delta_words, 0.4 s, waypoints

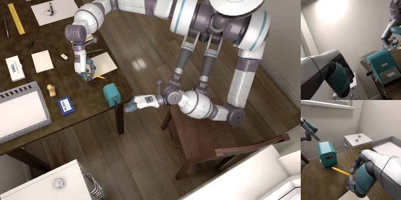R -231 1071 703, 38 93 2, -31 15 -94, 0, tips 25 45 133, 28 65 135, 9 55 80. L -19 1061 487, -66 73 -19, 65 67 35, 0, tips 29 -54 100, 26 -60 154, 8 -54 93. Camera 1147, 9 88 46, 100 -10 0

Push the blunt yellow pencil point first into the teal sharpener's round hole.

R right 15 up 2 away 25 tipaway 7 cw 16 tipright 2 open 1t501504498i501496497m500501499 L up 1 tipaway 0t500499500i500501500m500500501
